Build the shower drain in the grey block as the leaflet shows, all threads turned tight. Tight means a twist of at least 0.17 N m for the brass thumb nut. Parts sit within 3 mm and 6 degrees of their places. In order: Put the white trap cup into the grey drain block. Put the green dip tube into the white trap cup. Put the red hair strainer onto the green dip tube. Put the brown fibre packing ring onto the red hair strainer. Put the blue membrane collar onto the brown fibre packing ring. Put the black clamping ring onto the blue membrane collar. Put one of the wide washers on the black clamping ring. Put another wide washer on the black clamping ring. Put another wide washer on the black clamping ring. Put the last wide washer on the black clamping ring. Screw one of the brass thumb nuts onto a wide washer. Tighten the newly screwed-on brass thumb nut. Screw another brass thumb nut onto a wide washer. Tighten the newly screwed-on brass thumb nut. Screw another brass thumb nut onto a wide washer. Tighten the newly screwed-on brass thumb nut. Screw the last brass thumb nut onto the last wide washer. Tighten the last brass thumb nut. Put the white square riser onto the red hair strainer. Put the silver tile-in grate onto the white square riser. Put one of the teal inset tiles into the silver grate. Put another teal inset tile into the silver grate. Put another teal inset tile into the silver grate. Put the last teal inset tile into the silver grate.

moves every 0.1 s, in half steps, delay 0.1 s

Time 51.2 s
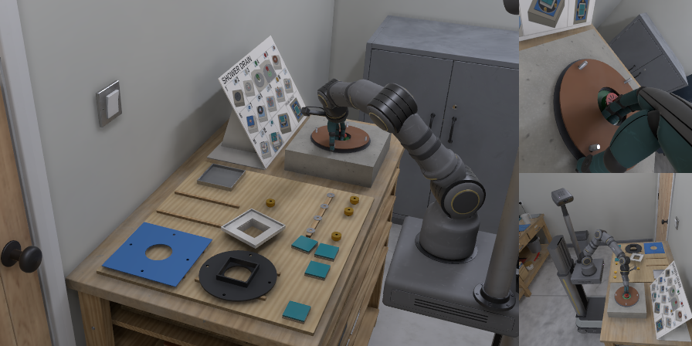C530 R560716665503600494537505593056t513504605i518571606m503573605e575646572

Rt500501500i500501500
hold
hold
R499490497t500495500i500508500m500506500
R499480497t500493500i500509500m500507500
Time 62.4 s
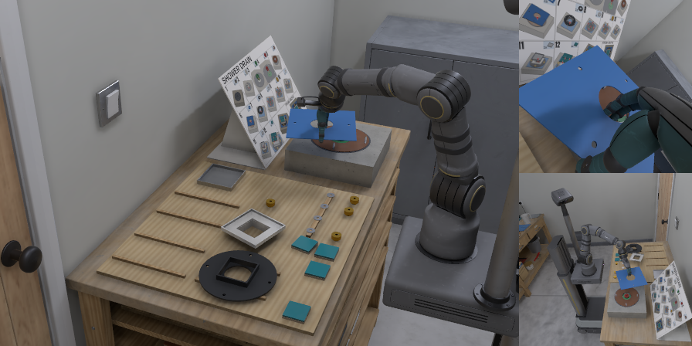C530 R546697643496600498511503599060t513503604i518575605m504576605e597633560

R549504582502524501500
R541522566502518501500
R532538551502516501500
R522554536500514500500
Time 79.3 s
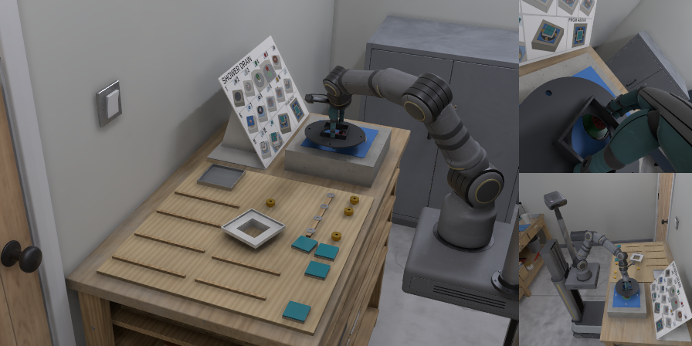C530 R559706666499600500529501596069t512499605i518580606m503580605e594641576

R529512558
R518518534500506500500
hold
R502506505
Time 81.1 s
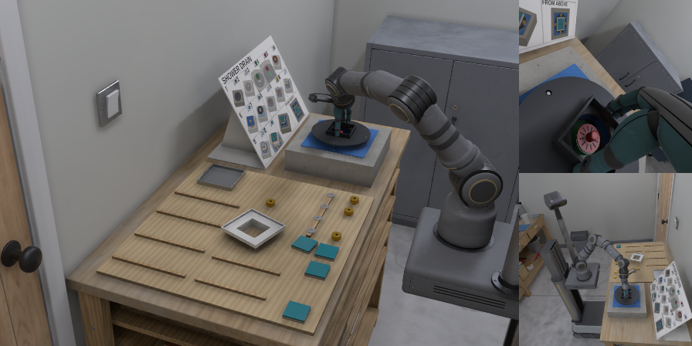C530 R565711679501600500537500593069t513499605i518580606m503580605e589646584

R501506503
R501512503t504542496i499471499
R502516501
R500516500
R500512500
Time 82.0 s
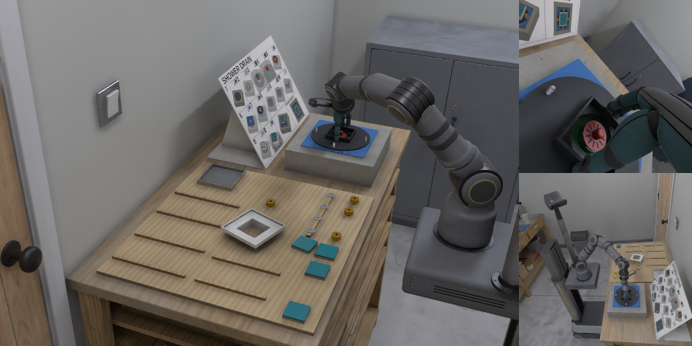C530 R565715679501600500537500593069t514499605i518579606m503580605e588647584

hold
R500500500t501521501i499485501m500492500
Rt500499500i500499500m500499500
Ri500501500m500501500
Rt500499500i500502500m500502500
Rt501500500i500502500m500502500
Rt500499500i500502500m500503500
Rt500498500i500502500m500503500
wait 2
Ri500501500m500503500
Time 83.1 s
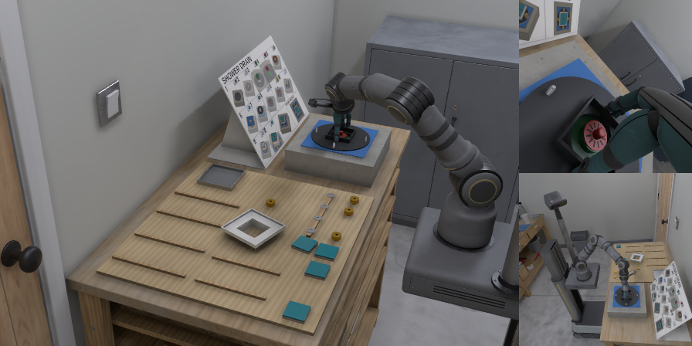C530 R565715679501600500537500593079t513493604i518585606m503585606e588647584

Rt500499500i500502500m500503500
Rt500498500
Ri500502499
hold
Rt500499500
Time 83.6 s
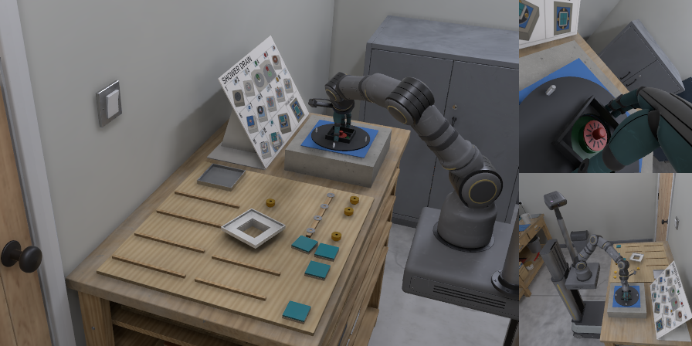C530 R565715679501600500537500593081t513492604i518586605m503588606e588647584

Ri500501500
hold
hold
hold
hold
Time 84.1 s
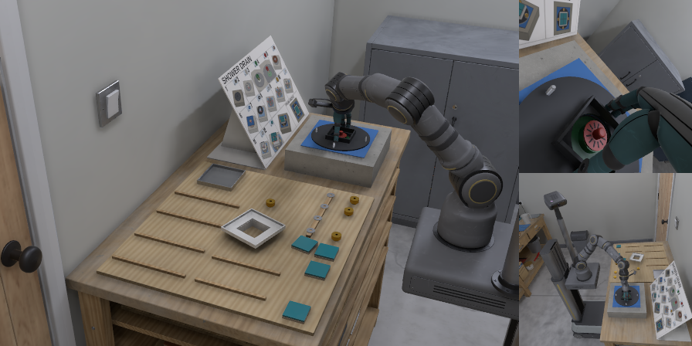C530 R565715679501600500537500593081t513491604i518588605m503588606e588647584

R500490500
R500480500
R500470500
R500468500
R499478502
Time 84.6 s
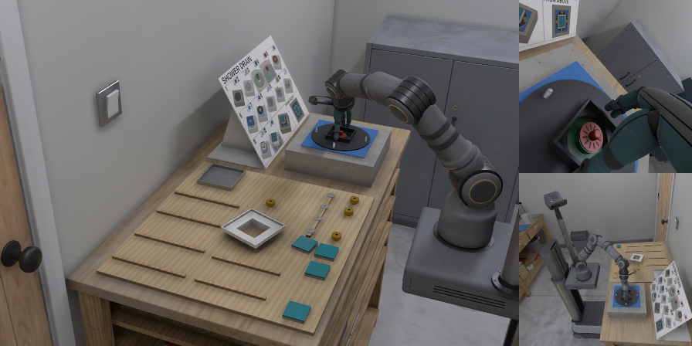C530 R565712679501600500537500593081t513491604i518588605m503588606e588646584

hold
R501496503
hold
hold
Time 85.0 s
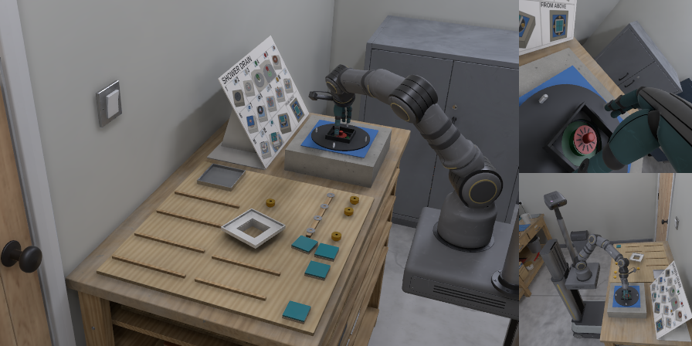C530 R565709679501600500537500593081t513491604i518588605m503588606e589646584

hold
R500500500t500499500i499500500m500486499
Ri497501500m500463487
Rt500499499i496501499m501453467
Ri496501499m502465461
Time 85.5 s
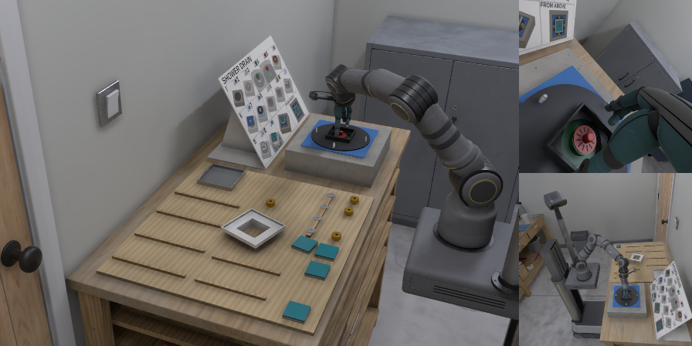C530 R565709679501600500537500593072t513490604i516587605m503562600e589646584

Rm502485470
Ri499503499m501496486
Rm500499495
hold
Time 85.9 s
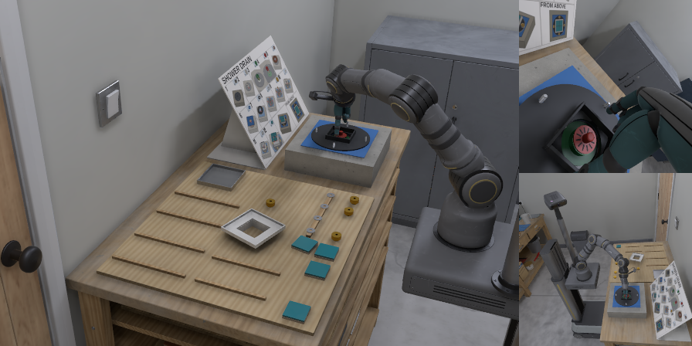C530 R565709679501600500537500593059t513490603i513587605m505537564e589646584

hold
hold
R499490497t500503501i500498501
R497484488t500509499i500493501
R492486464t500515493i500489496
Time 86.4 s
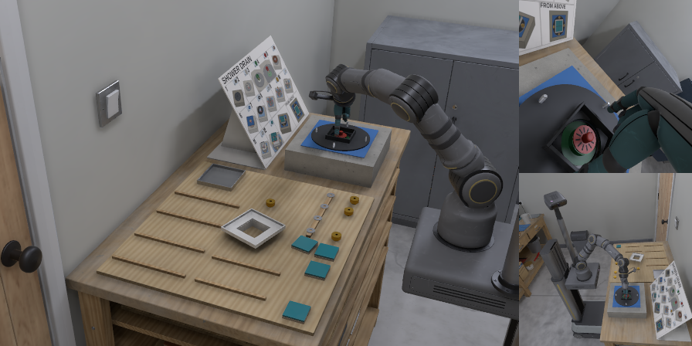C530 R565708679501600500537500593059t513491603i513588604m505537563e589646584

R486498437t500516488i500488492
R480514409t500512489i500488487
R477526390502498501500t500511493i500490490e518490418
R476532379t501511497i501490494e520496413
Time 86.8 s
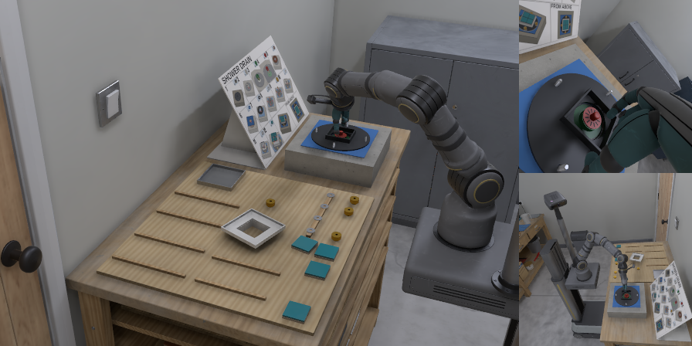C530 R562709667501600500537499593032t513509592i513570595m505537563e592643577

R475536376i501490498e523500416
R473536375t501506499i501495499
R473538375500500500500t500502499i500498500
R475540376t500504499i500496499m500500499
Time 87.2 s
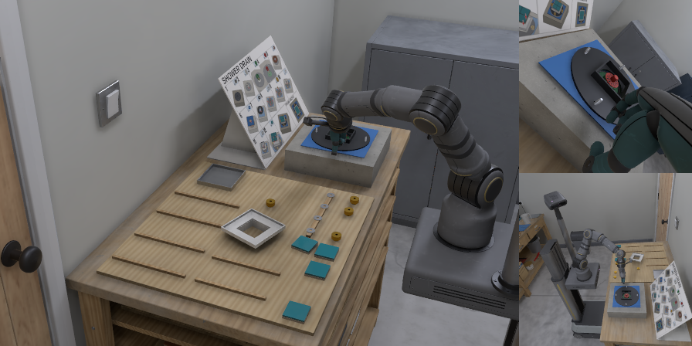C530 R559714648500600501536499593018t514519591i514561591m505537563e596643562

R475542381500500500500t500497500i500498500
R477548392500498500500t500499500
R480552409t501507498i502491497m500500499
R488552441t500501500i500500501m500500501
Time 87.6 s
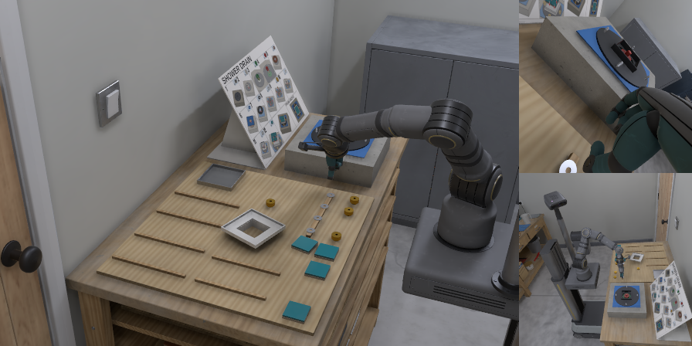C530 R554722625500600502536498593016t514519590i514559591m505537562e600645551

R494546469t500504499i500496499m501500500
R498530490t500497501i499505502m500500501
hold
hold
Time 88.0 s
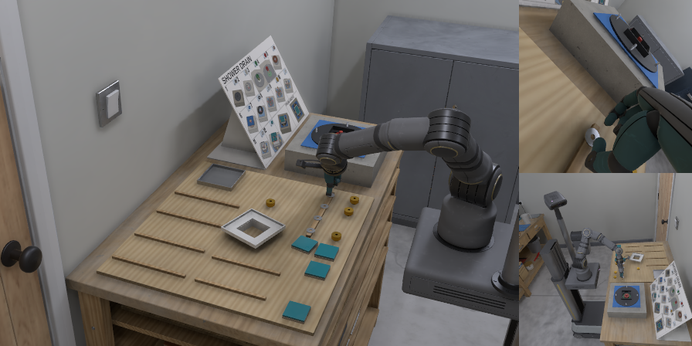C530 R553730619500600502536498593012t514522590i514557591m505537562e599648546

Ri500501500
hold
R499500502
R500506500
R500514500
R500520500
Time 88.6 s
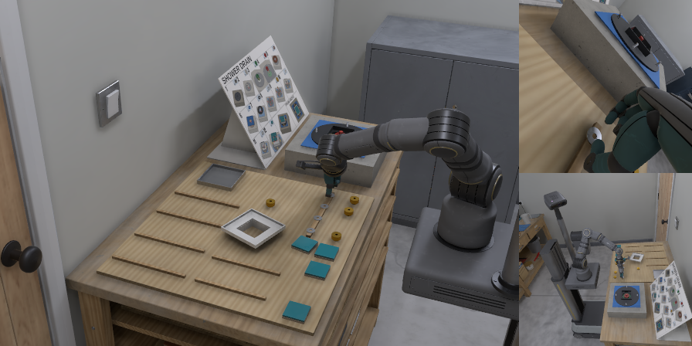C530 R553730619500600502536498593015t514521590i514559591m505537562e599648546

R499520502
hold
R499506502
hold
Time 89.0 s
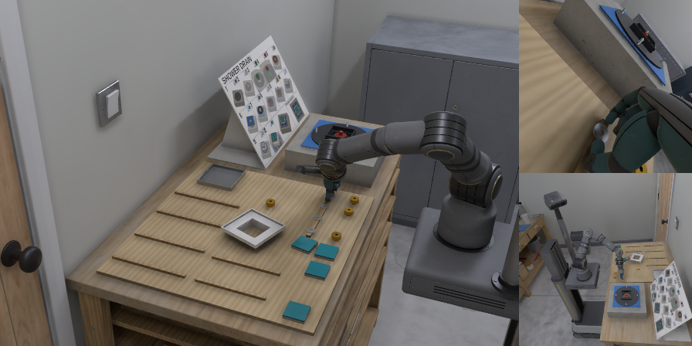C530 R553733619500600502536498593015t514521590i514559591m505537562e597650546

hold
Rt500502500i500497500
Rt500505500i500495500
hold
Ri501495500
Ri501495500
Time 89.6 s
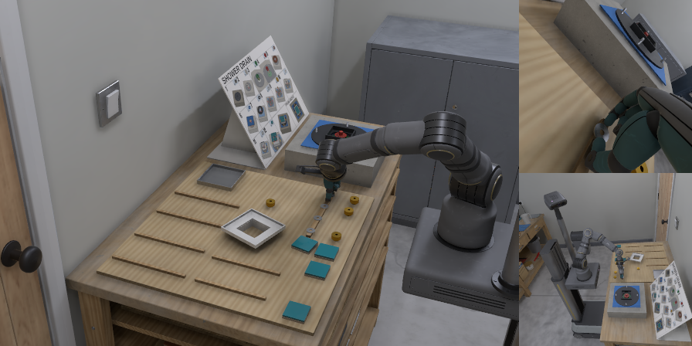C530 R553733619500600502536498593009t514524590i514555592m505537562e597650546

Rt500498500i500499500
Rt500501499i500497498m500500498
Rm500500497
R499502502t501504498i501495498
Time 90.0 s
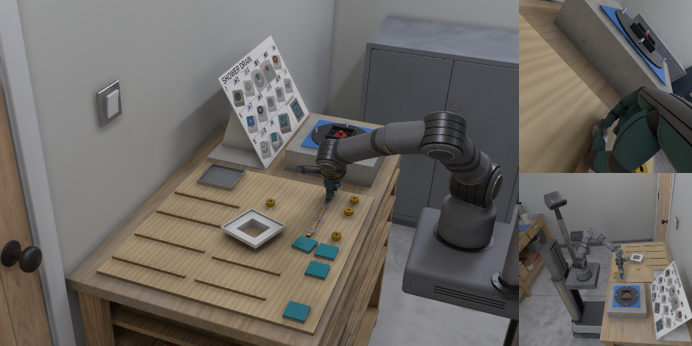C530 R553733619500600502536498593009t514523591i515553592m505536562e597650546

Rm500500497
Rm500500497
R499502502t500503499
Rm500500497
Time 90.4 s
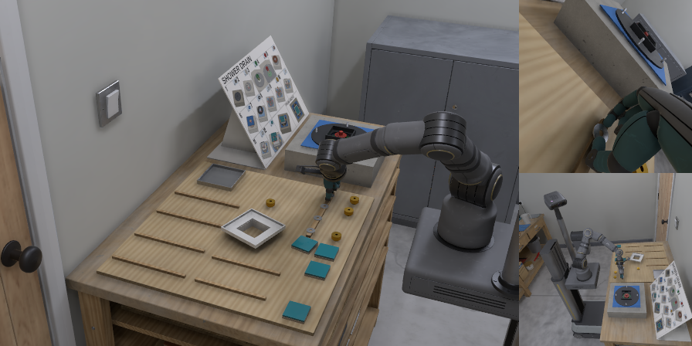C530 R553733619500600502536498593009t515524590i515553592m505537558e597650546

hold
hold
R499500502m500501498
R499496502
R499490502
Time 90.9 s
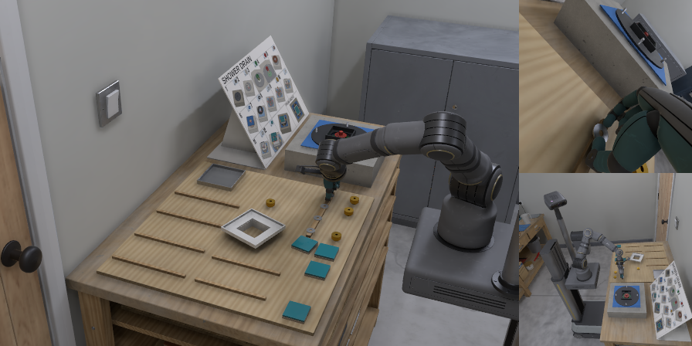C530 R553733619500600502536498593009t515524590i515553592m505537555e597650546

R502482501
R501464503
R504448506
R512434523
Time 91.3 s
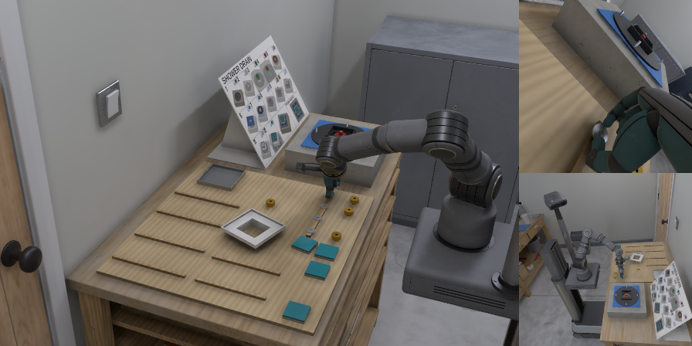C530 R553731619500600502536498593009t515524591i515553592m505538554e599649546

R522430540
R539440567
R552452587500502500500
R562468605
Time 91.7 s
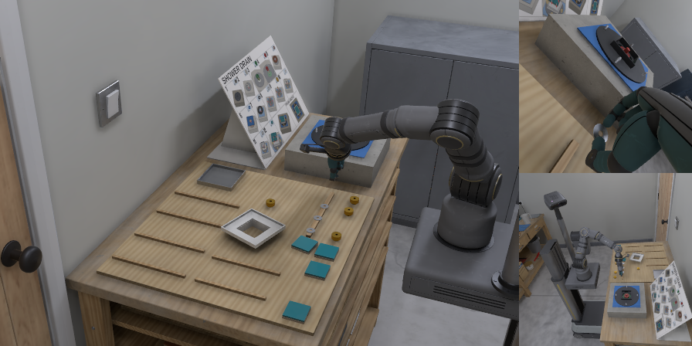C530 R556719625500600502536498593009t515524591i515553592m505538554e603644550

R565478613498502499500
R568484616
R568486616
R568486616
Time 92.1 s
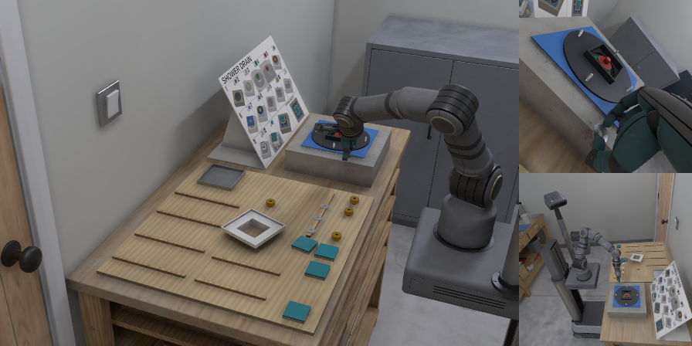C530 R567715643500600501537499593009t515524591i515553592m505538554e603640559

R567486613500502500500
R562490605
R555496591
R538508564
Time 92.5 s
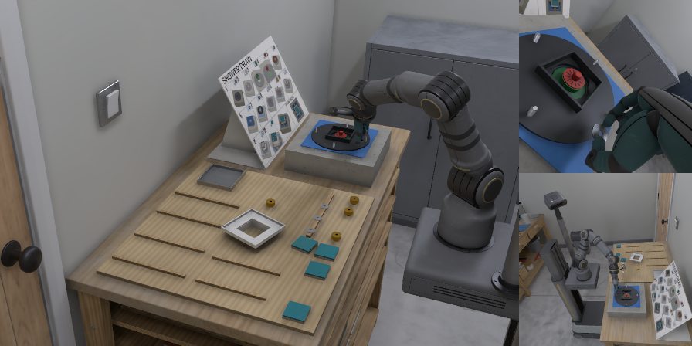C530 R578712663500600500537500593009t515524591i515553592m505538554e602638571

R524516541
R509514519
hold
hold
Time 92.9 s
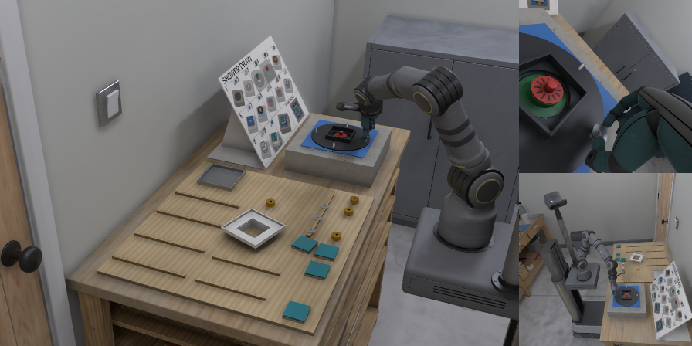C530 R583714672501600500537500593009t515524591i515553592m505538554e600638577

hold
R502500501
R502502501
R501504503
R499506502
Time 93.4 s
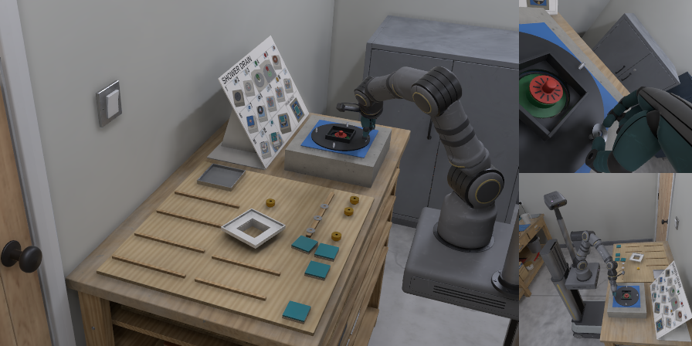C530 R584714672500600500537499593009t515524591i515553592m505538554e600638578

R499508502
R500510500t500504498
R500512500
R500514500
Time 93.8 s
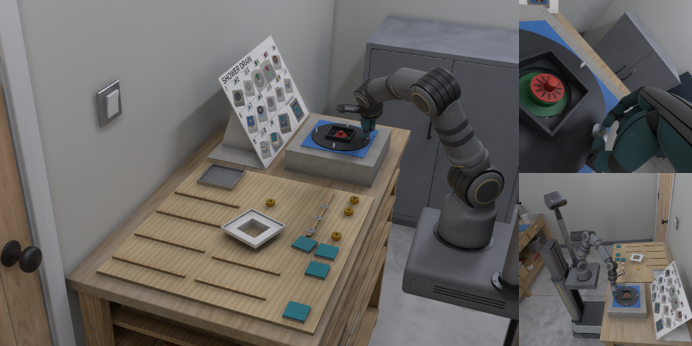C530 R584716672500600500537499593009t515524591i515553592m505538554e599639578

R499514502
R500512500
hold
hold
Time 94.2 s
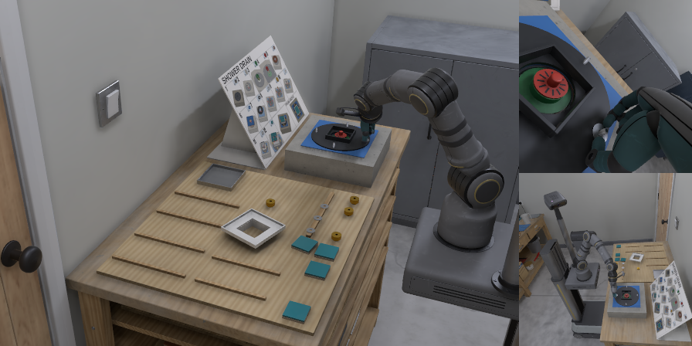C530 R583718672500600500537499593009t515524591i515553592m505538554e598639578

hold
R499502502t500502499i500498499
Rt500501500i500499500
Rt500499500i500501500
Rt500498500i500502500
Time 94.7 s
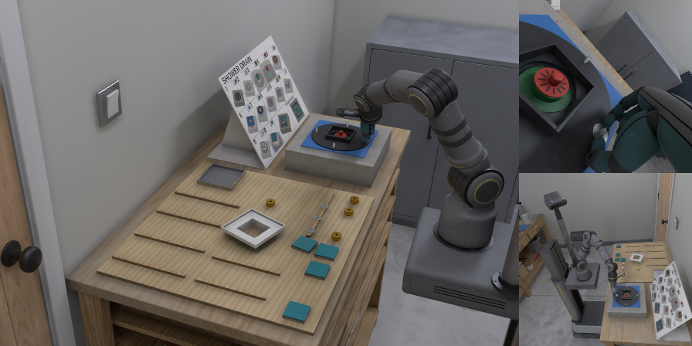C530 R583718672500600501537499593009t515524591i515553592m505538554e598639578

Rt500497500i500503500
Rt500496501i500504501
Rt499495500i499505500
Ri499505500
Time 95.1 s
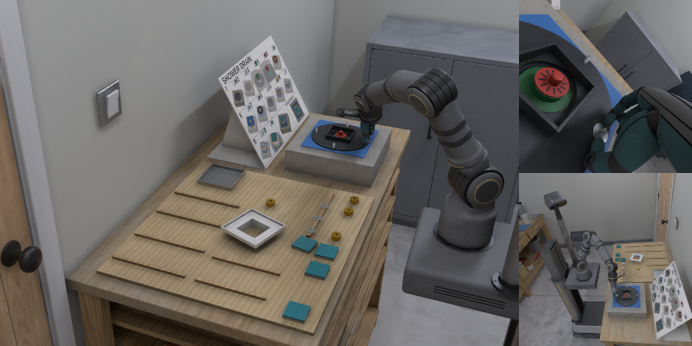C530 R583719672500600501537499593013t514521591i515555591m505538554e598639578

Rt499497500
Rt500498500i500503501
Rt500501500m500499509
Rt500502500i500499500m500499508
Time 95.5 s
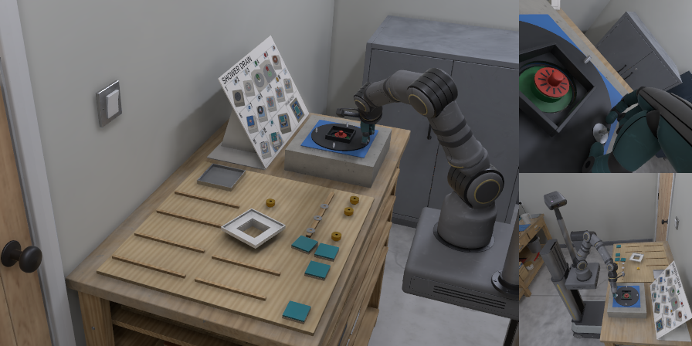C530 R583719672500600500537499593019t514517590i514559591m505538554e598639578

Rt500504499i500496499m500500504
Rt500504499m500500498
hold
Rt500499501i499502501m500500503
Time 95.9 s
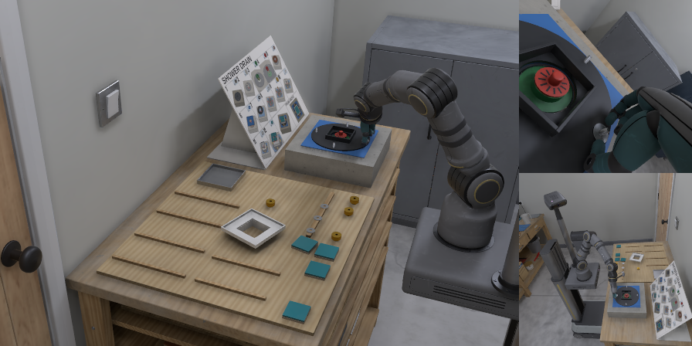C530 R583719672500600500537499593013t514521590i515556590m505537559e598639578

R500494500
R500488500
R500478500i500502500
R499470502i500501500
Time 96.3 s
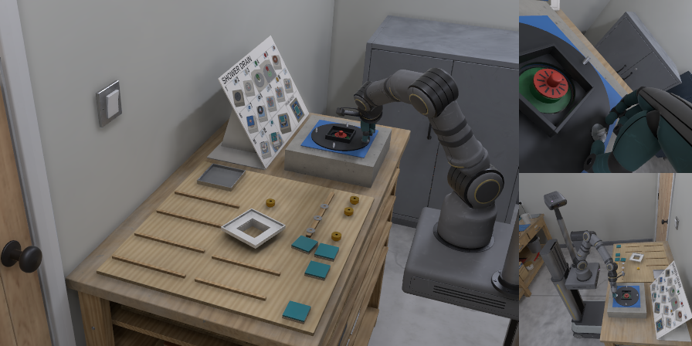C530 R584717672500600501537499593015t514520591i514558592m505537562e598639578

R497464497
R493464491
R482474471
R469488445
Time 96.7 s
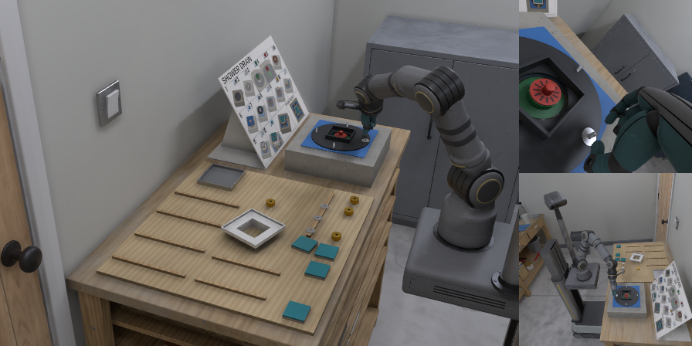C530 R583712671500600501537499593016t514520591i514559591m505537563e601638577

R454502419
R445512400
R440520392
R437524388500500500500e508512431
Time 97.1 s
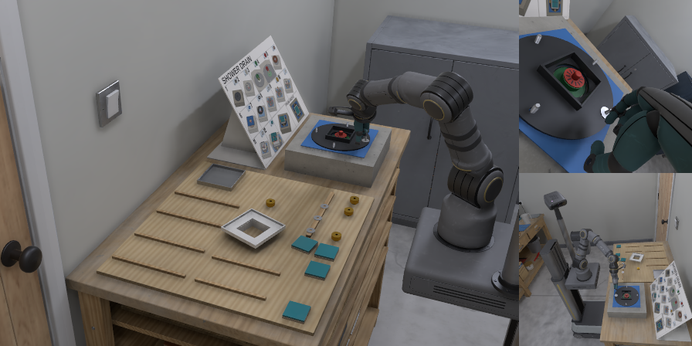C530 R575712657500600501537499593016t514520591i514559591m505537563e603637568

R437524388e508514436
R435524387500498500500e508516440
R438524386
R438524386501498498500
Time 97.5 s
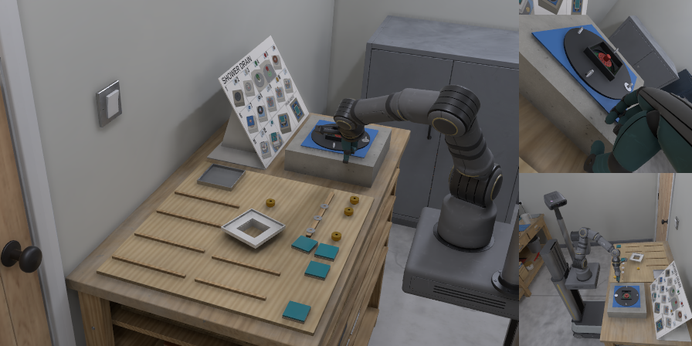C530 R564716637500600502537498593016t514520591i514559591m505537563e604640556

R437526388
R437528388
R440534396
R448540408
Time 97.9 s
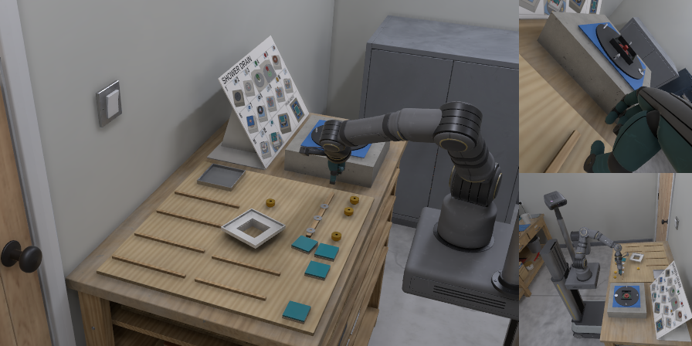C530 R554721617501600503536497593016t514520591i514559591m505537563e604645547

R462544431
R478544460
R490536483
hold
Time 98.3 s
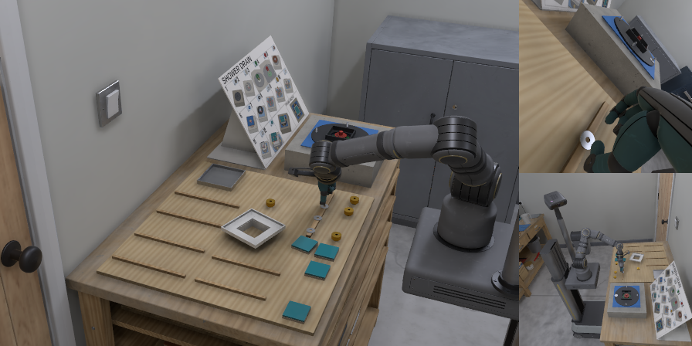C530 R548728605501600502536497593016t514520591i514559591m505537563e602650542

hold
hold
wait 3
R500500504
hold
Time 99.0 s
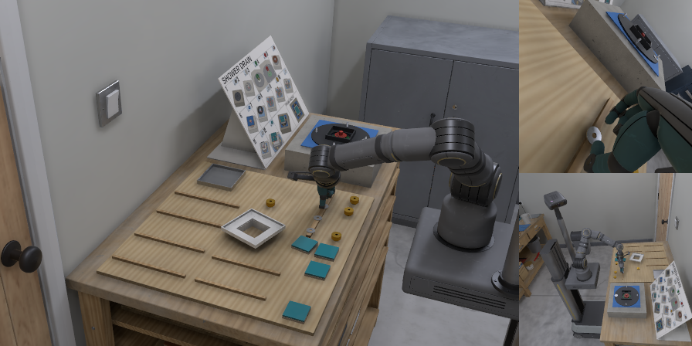C530 R547730605501600502536498593016t514520591i514559591m505537563e601651541

hold
hold
R499506502
R499512502
R499518502
